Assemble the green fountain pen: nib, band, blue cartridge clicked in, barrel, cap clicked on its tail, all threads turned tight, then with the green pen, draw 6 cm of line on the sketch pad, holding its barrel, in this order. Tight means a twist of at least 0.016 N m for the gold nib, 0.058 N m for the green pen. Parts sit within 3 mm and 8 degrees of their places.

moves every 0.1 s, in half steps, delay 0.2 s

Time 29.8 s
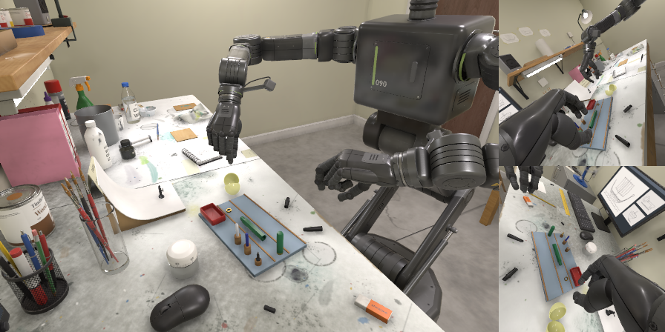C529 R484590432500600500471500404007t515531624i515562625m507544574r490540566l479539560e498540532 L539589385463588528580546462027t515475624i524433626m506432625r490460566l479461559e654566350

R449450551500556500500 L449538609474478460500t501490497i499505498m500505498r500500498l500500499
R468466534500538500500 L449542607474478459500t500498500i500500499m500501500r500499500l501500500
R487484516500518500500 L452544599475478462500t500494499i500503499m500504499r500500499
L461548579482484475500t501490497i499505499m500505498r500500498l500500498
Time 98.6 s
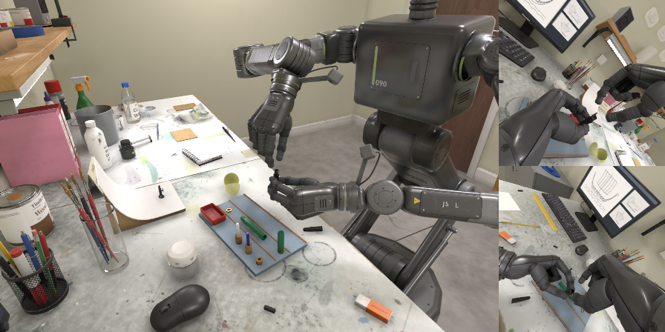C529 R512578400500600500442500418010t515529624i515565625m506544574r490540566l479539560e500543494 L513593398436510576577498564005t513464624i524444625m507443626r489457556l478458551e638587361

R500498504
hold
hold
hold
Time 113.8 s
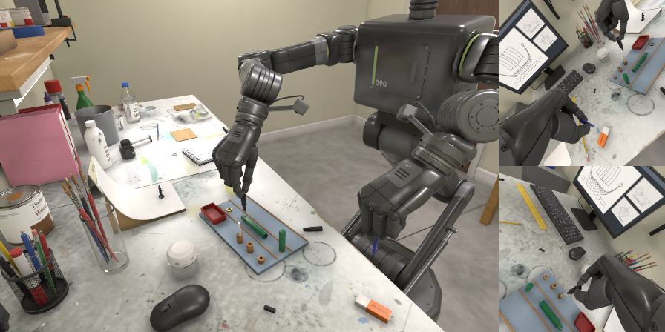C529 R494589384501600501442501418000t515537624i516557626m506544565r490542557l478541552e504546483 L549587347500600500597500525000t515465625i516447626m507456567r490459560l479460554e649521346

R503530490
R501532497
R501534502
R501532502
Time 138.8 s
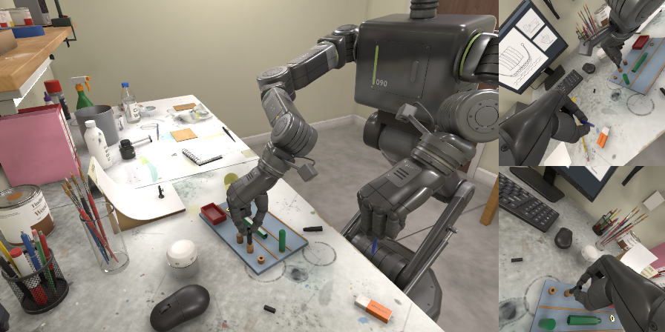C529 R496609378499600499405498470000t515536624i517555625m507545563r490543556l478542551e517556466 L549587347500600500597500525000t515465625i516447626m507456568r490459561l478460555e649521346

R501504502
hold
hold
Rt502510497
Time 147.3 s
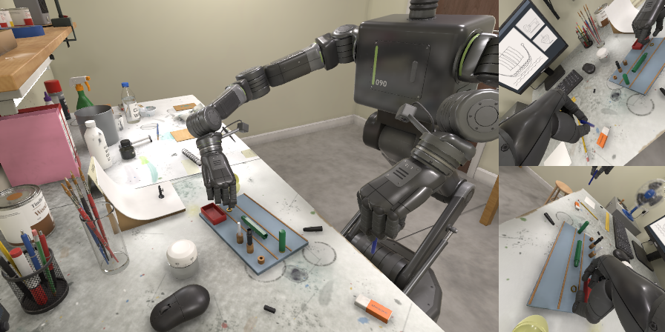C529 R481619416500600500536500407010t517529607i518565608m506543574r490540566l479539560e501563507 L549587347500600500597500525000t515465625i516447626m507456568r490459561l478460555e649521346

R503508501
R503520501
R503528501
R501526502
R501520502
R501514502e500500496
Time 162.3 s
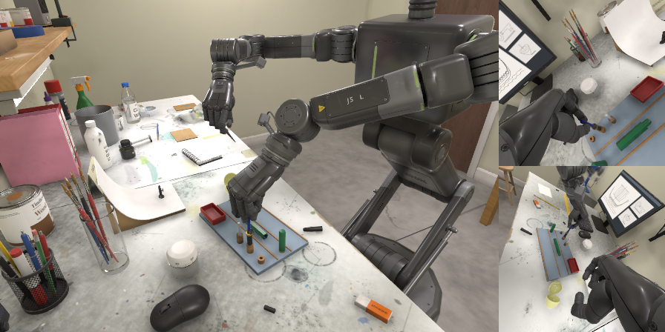C529 R482581448500600500482500402015t517526606i517568607m506543574r490540566l479539559e502540547 L496600377499600500590501544000t515465625i516447626m507456568r490459561l478460555e590525364

L502506499
L502504499
L502502499
hold
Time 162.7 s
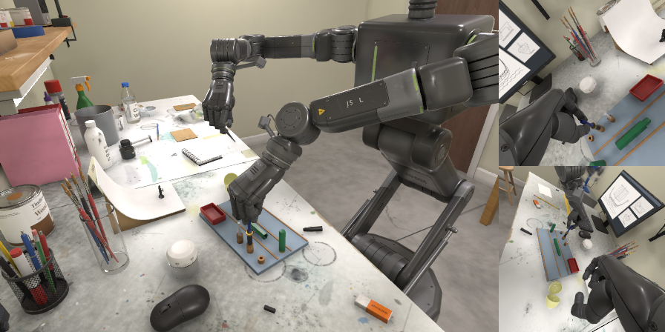C529 R482581448500600500482500402015t517526606i517568607m506543574r490540566l479539559e502540547 L496602377499600500590501544000t515465625i516447626m507456568r490459561l478460555e589526364

Lt501495498i500503499
Lt500498500i500501500
Lt500501500i500499500
Lt500501500i500498500
Lt500502500i499497501
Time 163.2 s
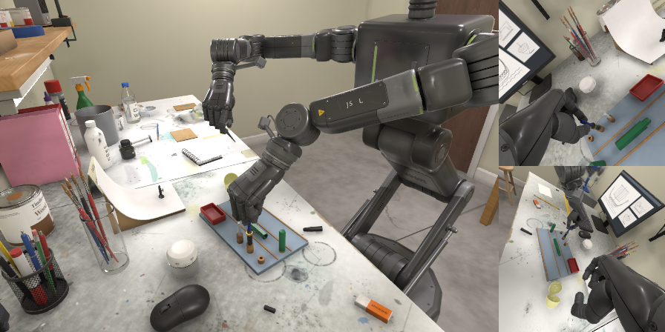C529 R482581448500600500482500402015t517526606i517568607m506543574r490540566l479539559e502540547 L496602377499600500590501544000t514466625i516447626m507456568r490459561l478460555e589526364

Lt500502500i499496501
Lt501504499i499490500m500500501r500500501l500500501
L503498501t501508499i499486499m500500503r500500502l500501502
Lt501505500i499489499m500500505r500501503l501501503
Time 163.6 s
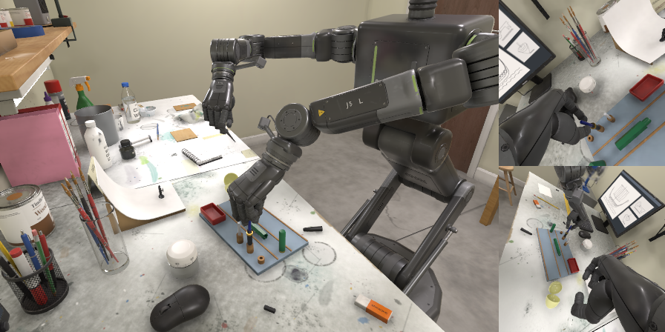C529 R482581448500600500482500402015t517526606i517568607m506543574r490540566l479539559e502540547 L496602377499600500590501544003t514469625i516446626m507456568r490459561l478460555e589526364

Lt500501500m500500502r500501503l501501503
Lm500500502r500501503
Lm500500502r500500502l500500502
hold
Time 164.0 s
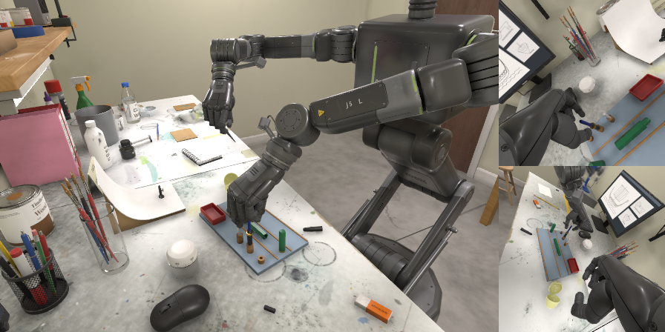C529 R482581448500600500482500402015t517526606i517568607m506543574r490540566l479539559e502540547 L496602378499600500590501544013t515473625i515434626m507456572r490460564l479461558e589526364

Lr500500501
Li500501500
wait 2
Rt503502501i499503502m500500501
Rt524513503i499521509m499499515r500499504l500500502
Rt542532496i501548506m497529545r498509534l500499514
Rt545549483i504562493m497581544r494550554l492521540
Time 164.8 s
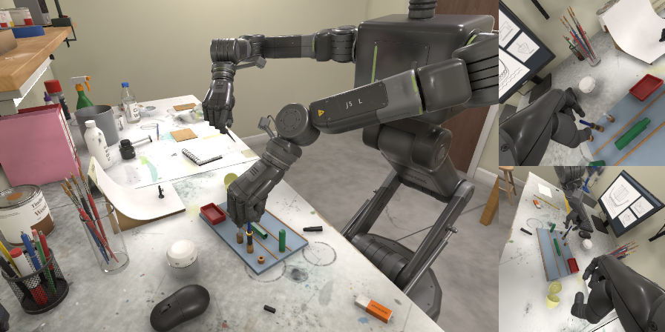C529 R482581448500600500482500402015t518526607i517569608m506543574r490540566l479539559e502540547 L496602378499600500590501544012t515472624i515434626m507456574r490460566l479461560e589526364

Rt525558470i510552481m499602515r492595533l483563537
Rt496551469i508525486m501578487r493596498l478581511
Rt487532478i506511490m501535482r498559477l486562488
Rt491512491m500511491l497528483
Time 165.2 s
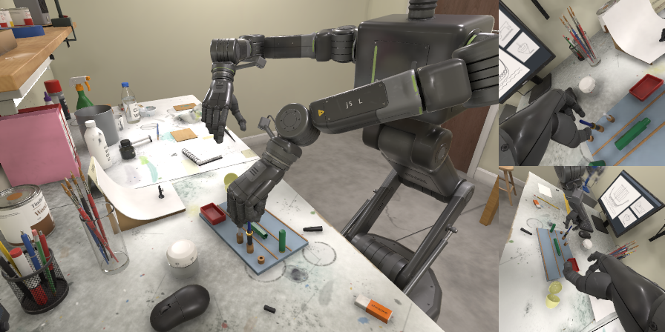C529 R482581448500600500482500402036t570572595i520632607m503614625r484585621l473558599e502540547 L496602378499600500590501544012t515472624i515434626m507456574r490460566l479461560e589526364

Rt495504498m500507493r501505494l502509492
Rt497501501i501502499 L502492499
L502480499
Rl500501499 L502460499
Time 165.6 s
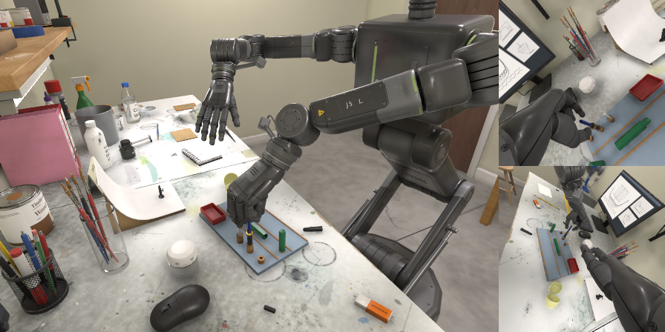C529 R482581448500600500482500402029t559603574i526642597m504650605r482644598l460622587e502540547 L496602378499600500590501544012t515472624i515434626m507456574r490460566l479461560e589526364

Ri500500499l499501498 L504442499e507464502
Ri500501498 L512432498
L524434491
Ri500501498l500501499 L549450482
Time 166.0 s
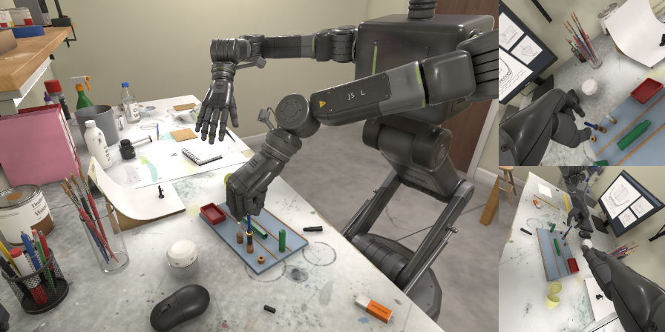C529 R482581448500600500482500402030t556604575i527644597m504653602r483644597l460624585e502540547 L496596377499600500590501544012t515472624i515434626m507456574r490460566l479461560e590523364

Rl500501499 L576470469499502498500
R507502480496498500500 L597484463
R515510449489494500500l500501498 L607490460e594482454
R522520417485488501500e483518449 L607492460502502499500
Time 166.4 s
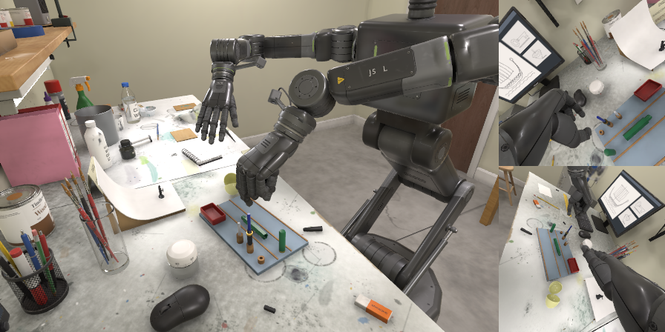C529 R482581448500600500482500402029t556604575i527641600m504653602r483644597l460623585e502540547 L503587375499600500590501544012t515472624i515434626m507456574r490460566l479461560e599516359

R524526399481486501500e482522434 L604492459
R525528390479486501500l500501499 L604492459499502498500
R527528389479486501500 L605490460499502498500
R527528391479486501500l500502498 L605490462
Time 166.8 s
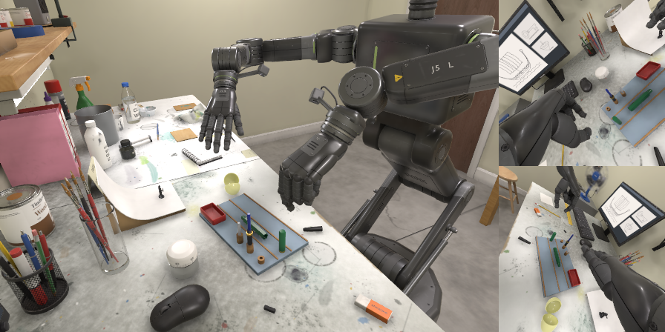C529 R485584434501600492488492401028t556604575i527641600m504653602r483644597l460622587e499543539 L523585367499600500590501543012t515472624i515434626m507456574r490460566l479461560e618514351

R527528391479486501500l500502498 L605490460
R527528391477486500500e501538416 L585494470499502498500
R527526389477486500500 L547496484
R525528390477486500500
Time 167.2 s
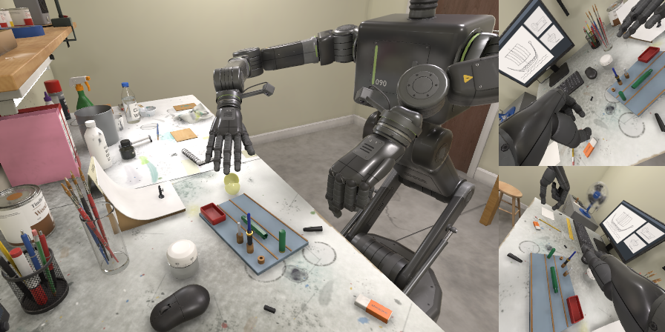C529 R490590413502598479497479402029t556604575i527641600m504653602r483645597l460624585e498550524 L543584360499600500591501542012t515472624i515434626m507456574r490460566l479461560e640516346

R524530393479486501500l500499501
R524530393479486501500
R526528394479486501500
R523532408481488501500
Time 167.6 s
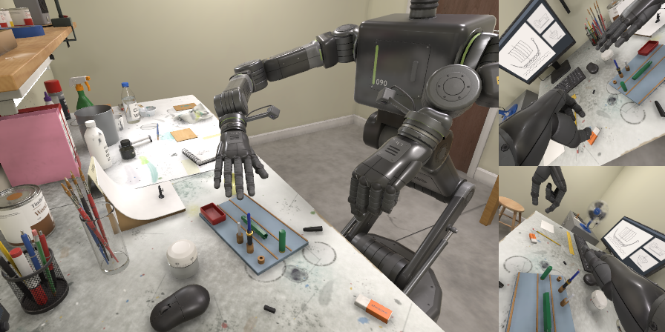C529 R495596391505594465507465407029t556604575i527641600m504653602r483645597l460624584e500559507 L549584357500600500591500541012t515472624i515434626m507456574r490460566l479461560e646517346

R516536436485492501500
R509540467490496502500
R504540488
R499532498e511516489
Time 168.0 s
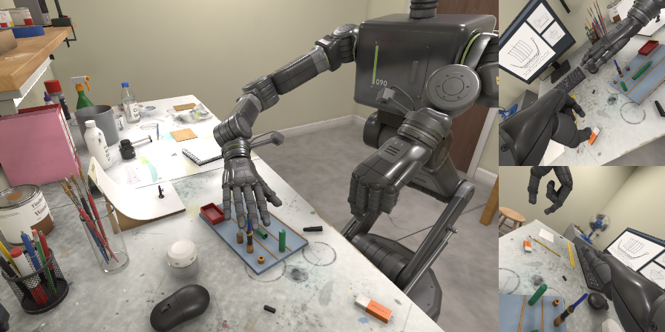C529 R499602372508589455514455412029t556604575i527641600m504653602r483645597l460623585e508568490 L549584357500600500591500541012t515472624i515434626m507456574r490460566l479461560e646517346

R501516502500500500500
hold
L501496502
hold
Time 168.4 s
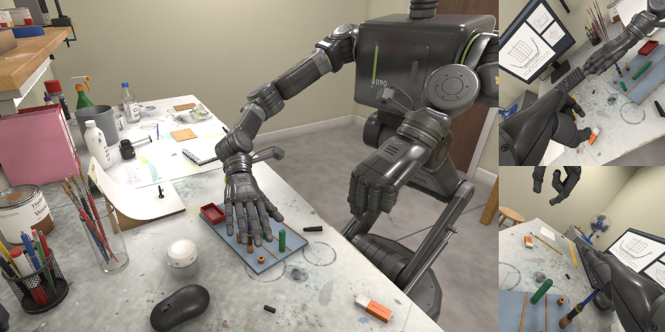C529 R500609370508588454515453413029t556604575i527641600m504653602r483645597l460623585e511572488 L549584357500600500591500541012t515472624i515434626m507456574r490460566l479461560e646517346

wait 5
R498496505 L500498504
hold
hold
hold
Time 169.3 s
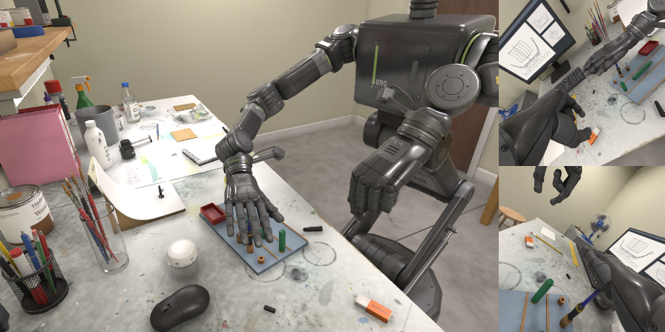C529 R500609371508588454515453413029t556604575i527641600m504653602r483645597l460623585e510572488 L549583357500600500591500542012t515472624i515434626m507456574r490460566l479461560e646517346

R501514504
R500530504
R500540504
R500534504
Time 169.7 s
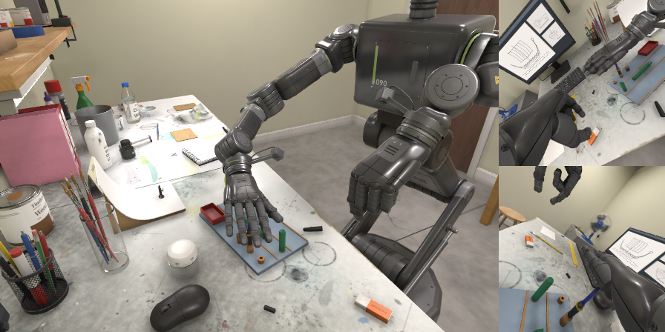C529 R499610371508588454515453413029t556604575i527641600m504653602r483645597l460623585e511572488 L549583358500600500591500541012t515472624i515434626m507456574r490460566l479461560e646517346

R501520504
R501508504
R499498503
hold
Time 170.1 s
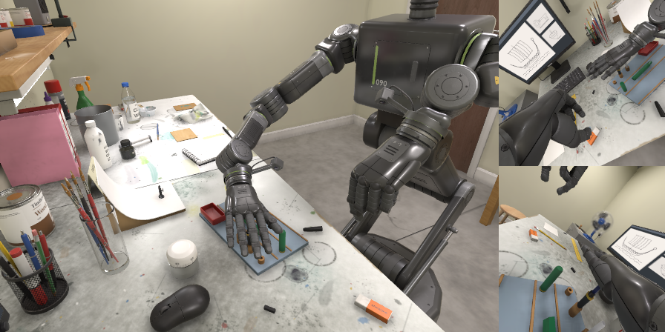C529 R499616371508588454515453413029t556604575i527641600m504653602r483645597l460623585e513576487 L549583357500600500591500541012t515472624i515434626m507456574r490460566l479461560e646517346

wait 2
R501504502
R501510502
R501514502
R501518504
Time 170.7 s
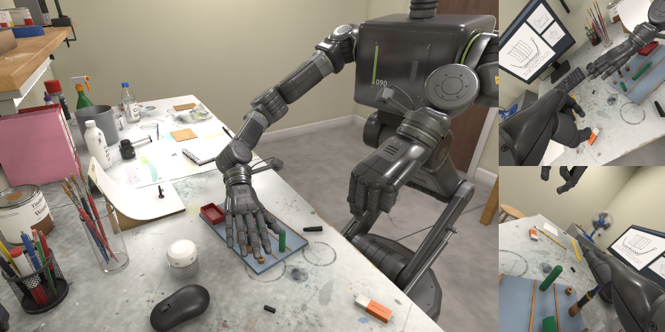C529 R499617371508588454515453413029t556604575i527641600m504653602r483645597l460623585e513576487 L549583358500600500591500541012t515472624i515434626m507456574r490460566l479461560e646517346

R501518504
R501524504 L499498503
R501528504
R503534503
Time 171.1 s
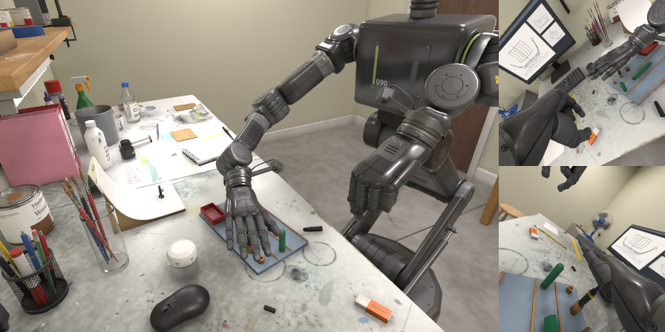C529 R499618371508588454515453413029t556604575i527641600m504653602r483645597l460623585e514577486 L549583358500600500591500541012t515472624i515434626m507456574r490460566l479461560e646517346

R504538505
R504542505
R503542507
R500538506
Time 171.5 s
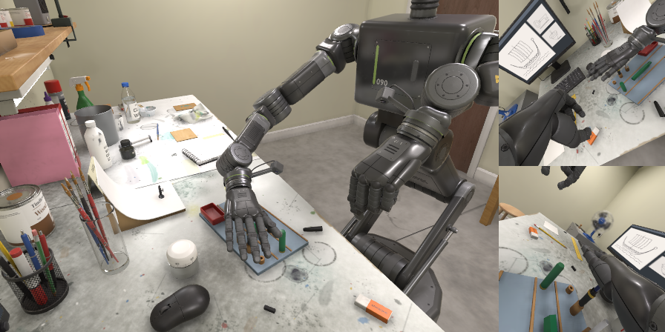C529 R499619371507588454515453413029t556604575i527641600m504653602r483645597l460623585e515577485 L549583358500600500591500541012t515472624i515434626m507456574r490460566l479461560e645517346

hold
hold
hold
R503528507
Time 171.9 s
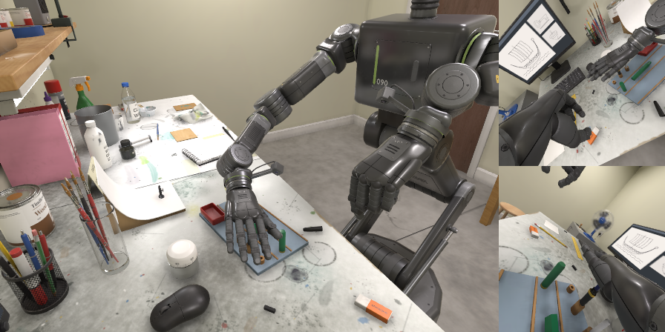C529 R499619371507589454515454413029t556604575i527641600m504653602r483645597l460623585e515577484 L550583358500600500591500541012t515472624i515434626m507456574r490460566l479461560e645517346

R503518507 Lt500499500i500501500
R501508508 Lt500495499i500505499m500500499r500500499l500500499
R502498506 Lt500498500i500501500m500500501r499500500l501500500
R502476506e489490511 Lr500500501
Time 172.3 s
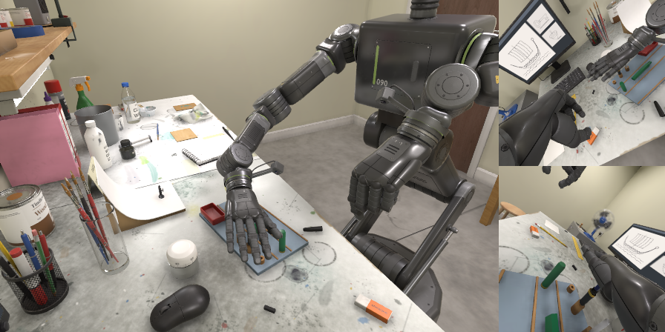C529 R499619371507589455515454412029t556604575i527641600m504653602r483645597l460623585e515577485 L549583358500600500591500541011t515472624i515435626m507456574r490460566l479461560e645517346

R503454503e482478513 Lr500500501
R502436506 Lt500501500
R499436515497502497500
R490442547499510485500
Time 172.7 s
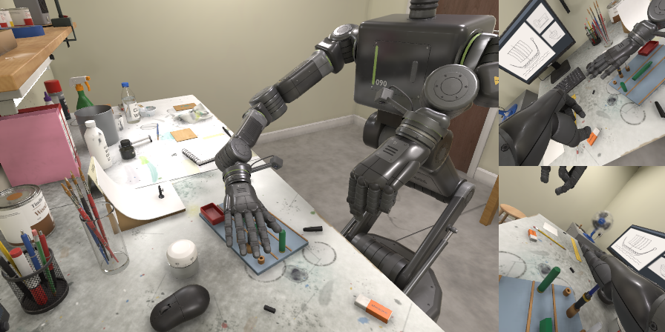C529 R499614371508589454515454413029t556604575i527641600m504653602r483645597l460623585e513575487 L549583357500600500591500541009t515470624i515436626m507456575r490460566l479461560e646517346

R481450580499518470500
R474458606500524460500e466486613
R471462616500526455500
R471466620500528455500
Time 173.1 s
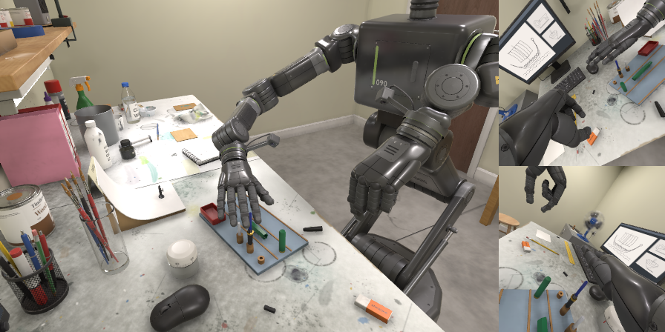C529 R497603381515587453502452412029t556604575i527641600m504653602r483645597l460623585e507571497 L549583357500600500591500541010t515471624i515436626m507456575r490460566l479461560e646517346

R472466619501528457500 L495498504500498500500
R472466619501526457500e500478618 L460500517500494500500e444482504
R472466619502526454500e506472613 L417502536500490500500e395474512
R469468621502526454500e514472610 L388504549500488500500e365476521
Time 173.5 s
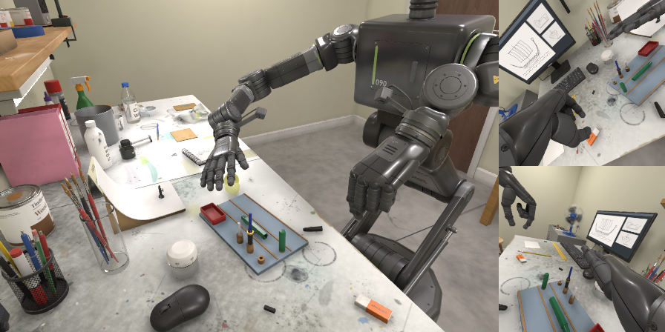C529 R491596403529581449473456414029t556604575i527641600m504653602r483645597l460623585e503568520 L548583358500600500591500542010t515471624i515436626m507456575r490460566l479461560e645517346

R469468621500526455500e521472607 L382506551500488500500e362488531
R472466619501526457500 L384504550498488501500e367494539
R476466618501526457500 L388504549498488501500e375498547
R474464619501528457500 L388504549501486502500
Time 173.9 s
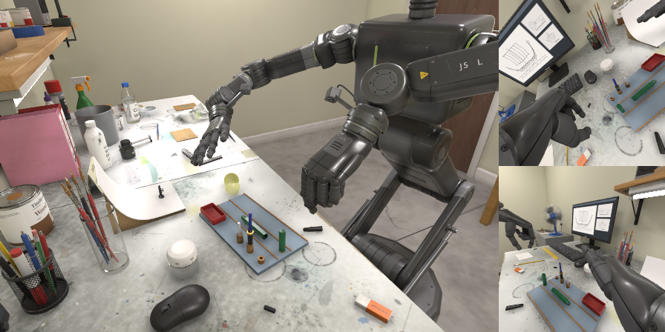C529 R486590426543570443447468421029t556604575i527641600m504653602r483645597l460623585e505563542 L528585366501600500587499549010t515471624i515436626m507456575r490460566l479461560e623513349

R474466619501528457500 L389506546501486502500
R474466619501526457500 L399512543501488502500
R478468611502524459500 L417520534498490501500
R485478574500516472500 L448534520e446528538
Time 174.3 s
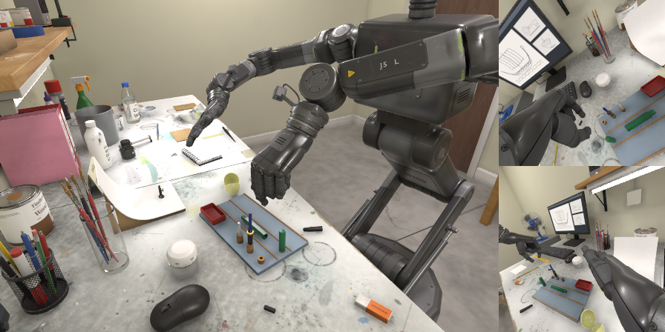C529 R481583448549558435427487433029t556604575i527641600m504653602r483645597l460623585e512555561 L506586375501600500583499556010t515471624i515436626m507456575r490460566l479461560e600514359

L478544508e469526520
L497534499e488516507
R503498497 L503516497
hold
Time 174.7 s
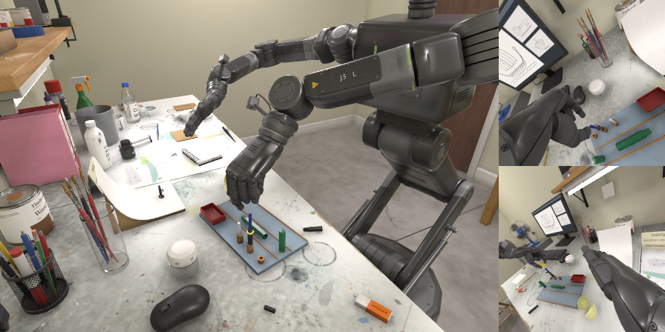C529 R478580460552550430420500440029t556604575i527641600m504653602r483645597l460623585e518549571 L496593379501600500581499559010t515471624i515436626m507456575r490460566l479461560e588520367

hold
hold
hold
hold
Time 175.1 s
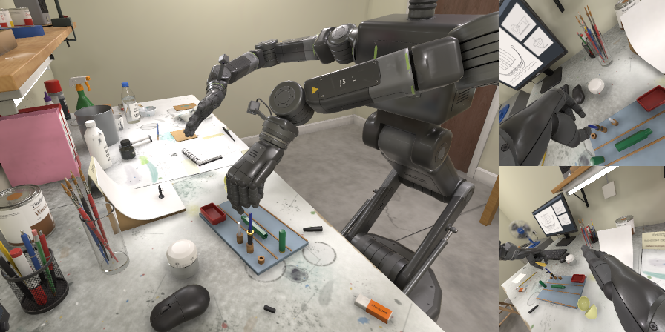C529 R478580460552550430420500440029t556604575i527641600m504653602r483645597l460623585e518549571 L496594379500600500581500559010t515471624i515436626m507456575r490460566l479461560e587520367

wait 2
R504498499 L504498499
R505498496 L503498497
hold
L504498499
hold
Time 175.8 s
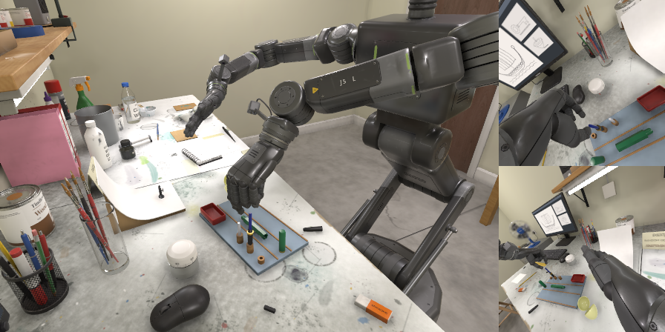C529 R478580460552550430420500440029t556604575i527641600m504653602r483645597l460623585e518549571 L496594378500600500581500559010t515471624i515436626m507456575r490460566l479461560e587520367

hold
Ri500499501
Rt511492504i499495505m500498503r500499502
Rt523467520i499485513m501487511r500480516l500492508
Rt514437538i498475518m502472519r504427519l505459520
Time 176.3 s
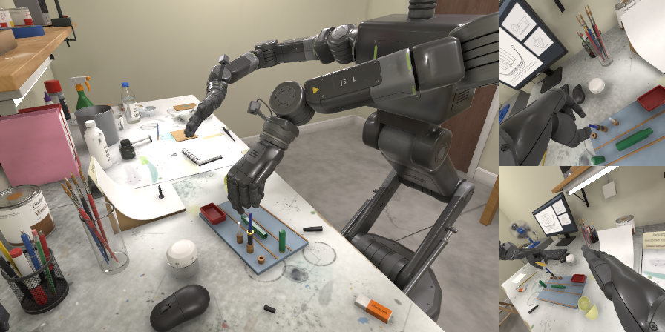C529 R478580460552550430420499440028t556604575i526640602m504653602r483645597l460623585e518549571 L496594378500600500581500559010t515471624i515436626m507456575r490460566l479461560e588520367

Rt480414545i498476515m502460519r507401485l515425502
Rt442413531i499482509m501469512r507422455l518427469
Rt445442513m500480505r504466453l507456459
Rt466469499l505489470
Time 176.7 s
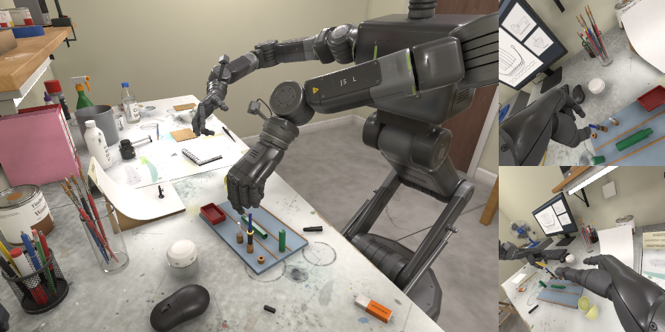C529 R478580460552550430420500440069t564532619i524612622m506619623r488556605l473564600e518549571 L496594378500600500581500559010t515471624i515436626m507456575r490460566l479461560e588520367

Rt487489497r500499493l504500492
Rr500500496l502501496
Rr500500497 L502500499
Rt499500500l501500498 L504510500
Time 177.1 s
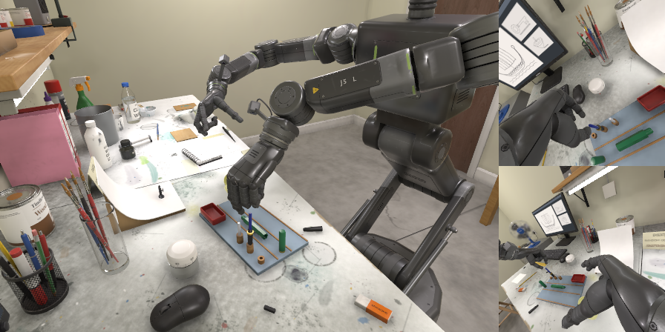C529 R478580460552550430420500440096t517488623i524606624m506607625r490540569l478538562e518549571 L496594378500600500581500559010t515471624i515436626m507456575r490460566l479461560e588520367

Rl500500499 L506520500
L507526502
L506524500
L504520500
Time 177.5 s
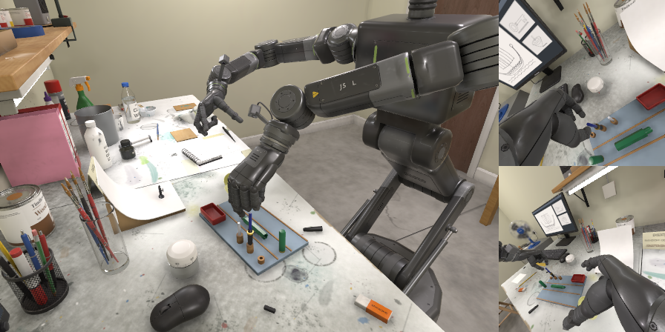C529 R478580460552550430420500440096t516488623i524606624m506607625r490540566l479539560e518549571 L497596378500600500581500559010t515471624i515436626m507456575r490460566l479461560e587521366

L504514499
L502510499
L502508499
hold
